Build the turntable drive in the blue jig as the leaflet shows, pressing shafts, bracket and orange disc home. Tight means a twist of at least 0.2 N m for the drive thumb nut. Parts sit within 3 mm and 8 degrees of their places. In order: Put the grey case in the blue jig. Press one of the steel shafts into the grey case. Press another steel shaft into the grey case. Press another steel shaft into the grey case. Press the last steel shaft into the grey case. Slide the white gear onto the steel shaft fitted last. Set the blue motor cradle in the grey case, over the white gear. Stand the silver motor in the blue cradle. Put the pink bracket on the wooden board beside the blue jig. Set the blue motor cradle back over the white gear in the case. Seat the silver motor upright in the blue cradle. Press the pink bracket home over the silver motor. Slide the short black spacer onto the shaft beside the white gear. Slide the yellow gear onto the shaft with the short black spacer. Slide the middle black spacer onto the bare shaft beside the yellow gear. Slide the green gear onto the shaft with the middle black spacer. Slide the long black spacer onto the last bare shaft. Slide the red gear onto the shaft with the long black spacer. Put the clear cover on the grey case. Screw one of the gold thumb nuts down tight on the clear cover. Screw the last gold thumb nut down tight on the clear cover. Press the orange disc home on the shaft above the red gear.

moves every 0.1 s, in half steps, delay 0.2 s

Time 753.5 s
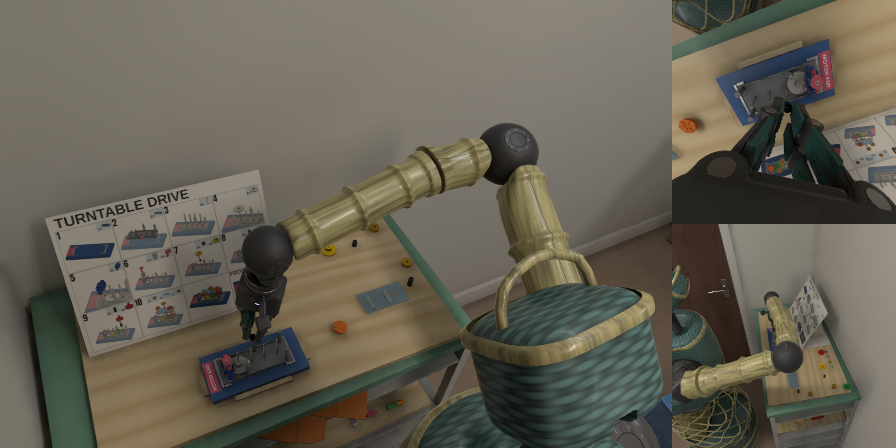C546 R483732402488599503402488515012e595657454

R501500498
R500500500
hold
hold
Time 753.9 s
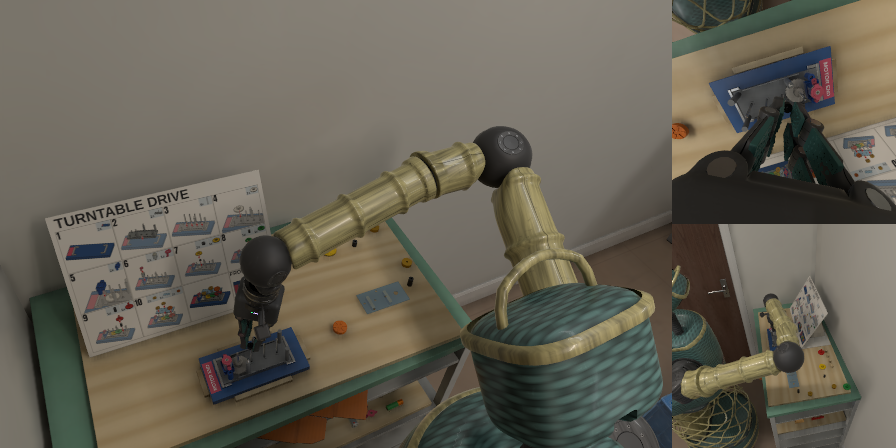C546 R482734401488599502402488513012e595657454

R500500500499500497500
R499502502499500493500
R499502502499500493500
R500502500
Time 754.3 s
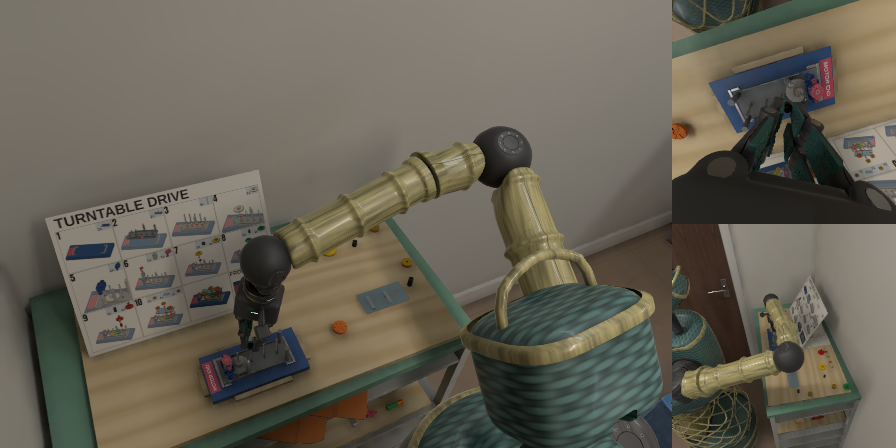C546 R482734401490599502401490514012e594657454

R500502500
R500506500
R499508502
R500510500
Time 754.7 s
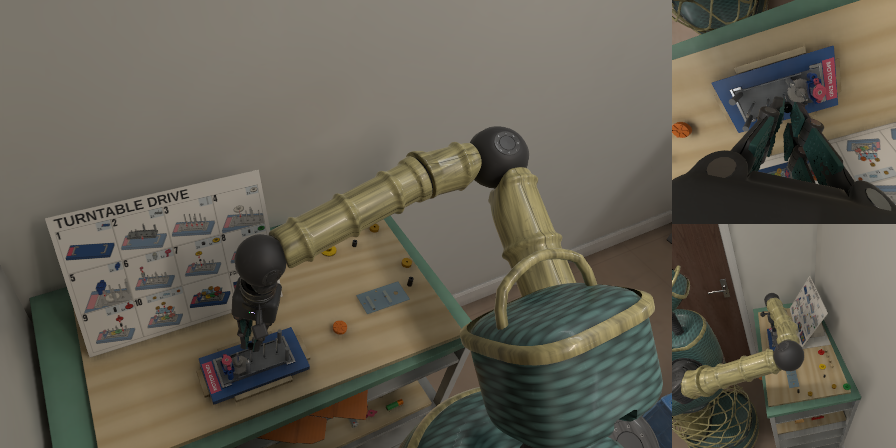C546 R482735401492600501401491514012e593657453

R500508500
R500508500
R500506500
hold
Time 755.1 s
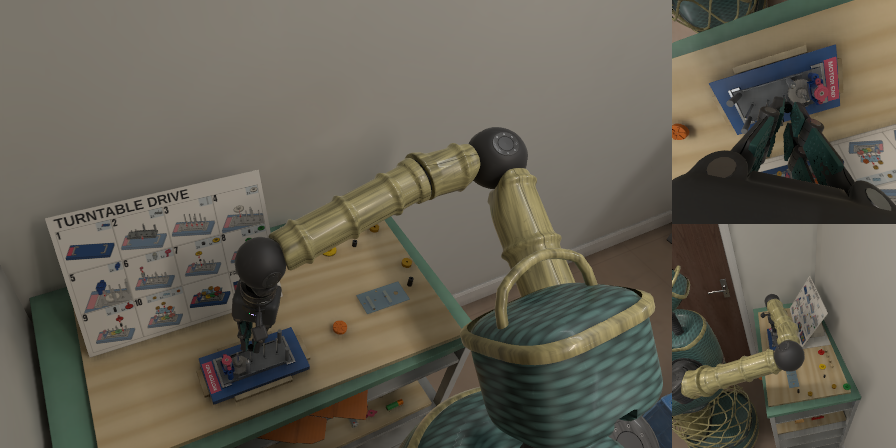C546 R482737402492600501401492514012e593658454

hold
hold
R500500500500500500505
hold
hold
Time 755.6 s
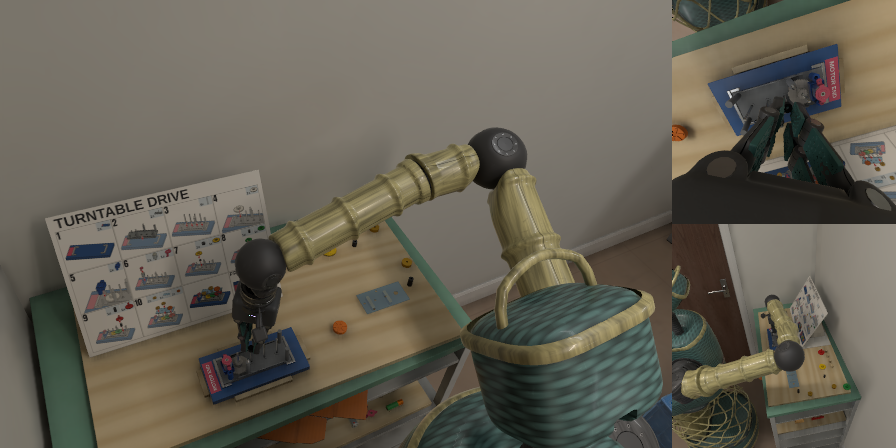C546 R482737402492600501401492514012e593658454

hold
R503488504
R505468512e513492500
R518464539499502497500e535496507
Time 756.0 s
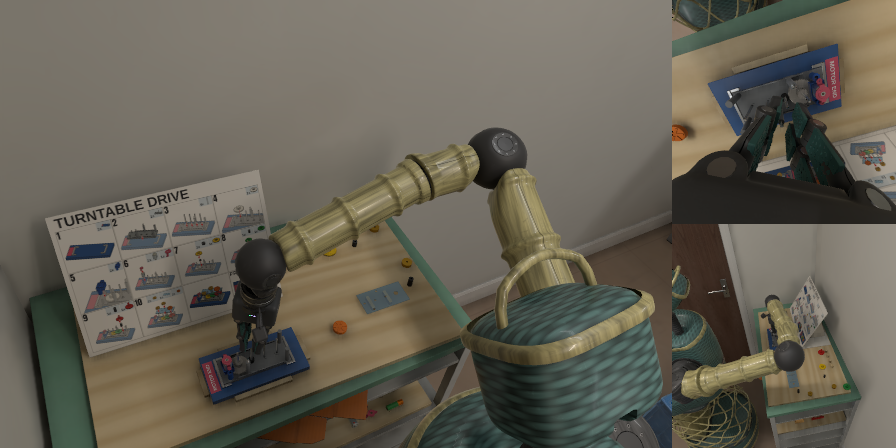C546 R483737402492600501401492514017e593658454

R538482577499506497500e562506515
R551496604499508497500e582514521
R555500613499510497500e583516519
R553500612499510497508e582516517
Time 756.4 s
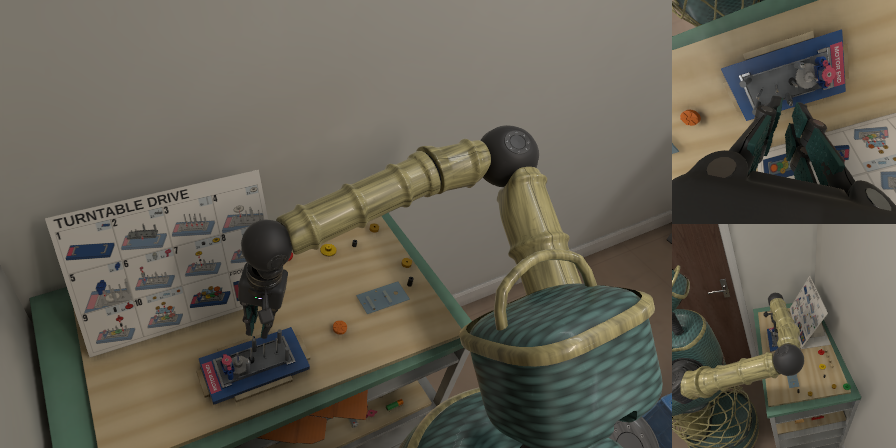C546 R488732413493600501402493516017e605659457

R552500611500508496500e573514512
R553500612500508496512e568516509
R553500612500510496500e564516507
R553500612500510496506e561516505
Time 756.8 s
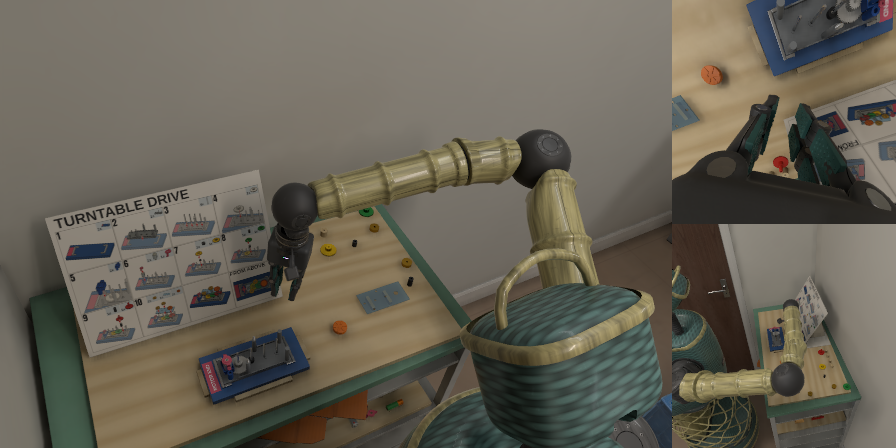C546 R501732441496600500403496524033e622662459

R551500611501508498500e553514503
R551502611502508496507e551514502
R553504612500510496500e542514502
R546522597500508496506e532520504
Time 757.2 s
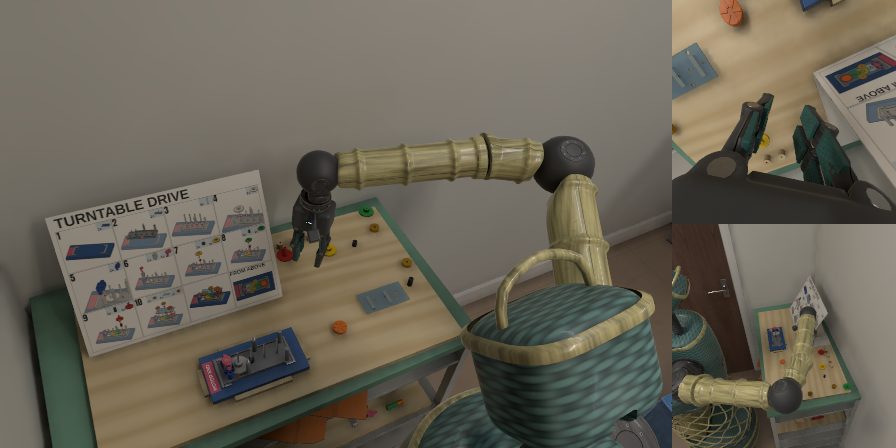C546 R513732465498600500405498530047e634666460

R533552570501506498500e520528506
R518570539503502499509e507534508
R505566516e502532508
R499546502
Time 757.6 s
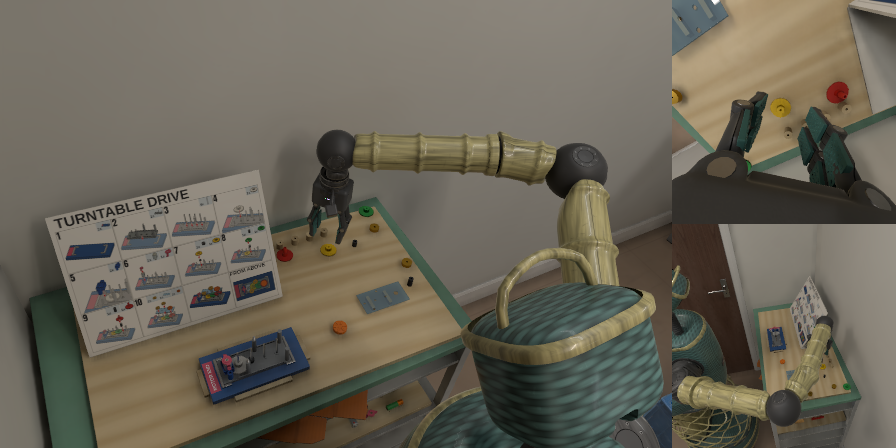C546 R521740480500600499406500535056e639672462

R499520497
hold
hold
hold
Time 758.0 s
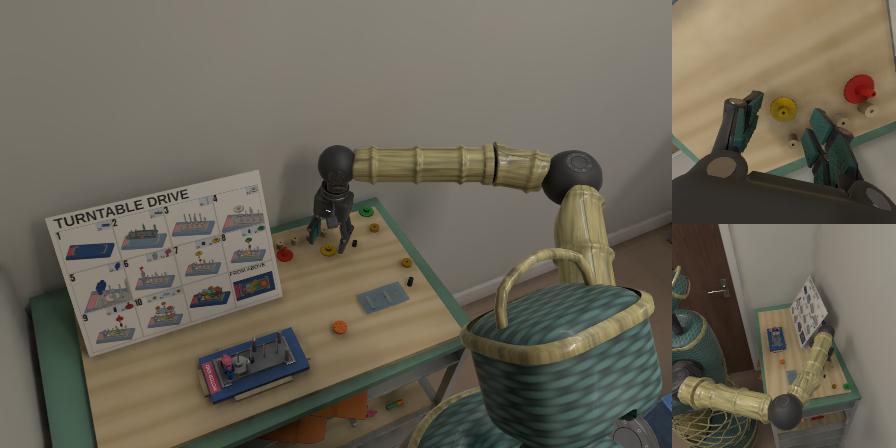C546 R521748481500600500406500534063e639675462

R500520500500502500488
R501536498500502500484
R501536498
R500524500
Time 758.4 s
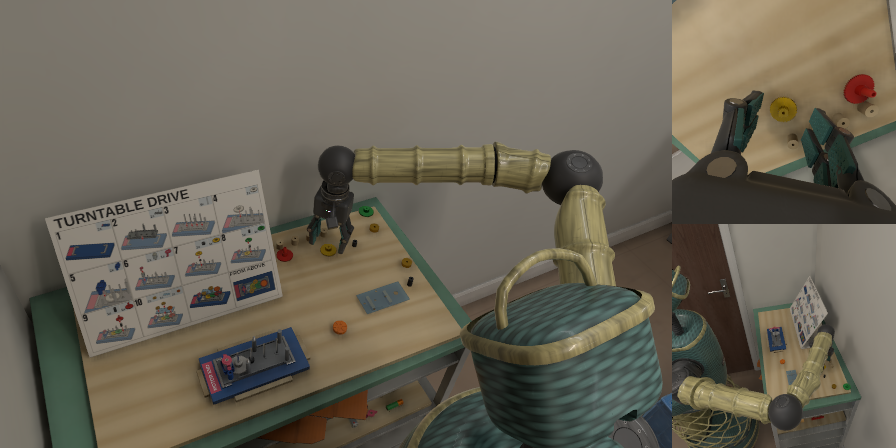C546 R521751481500600500406500535063e639676463

hold
R500502500
Re504510502
hold
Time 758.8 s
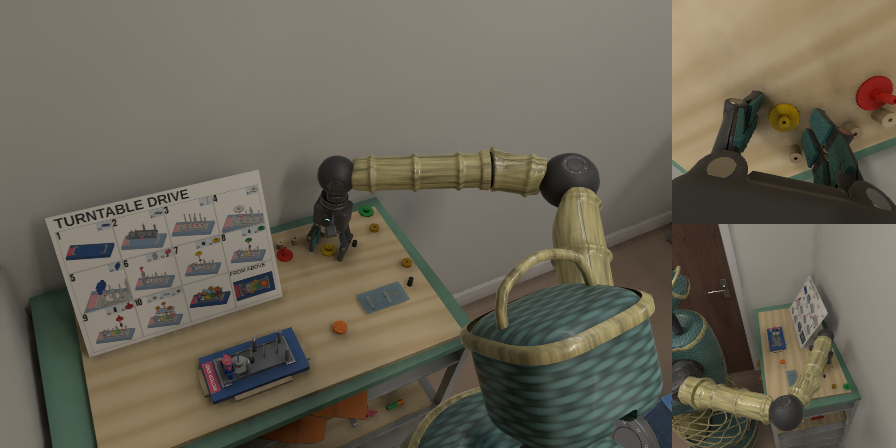C546 R521755481500600500406500535051e638677463

hold
hold
R498500499500500500487
hold
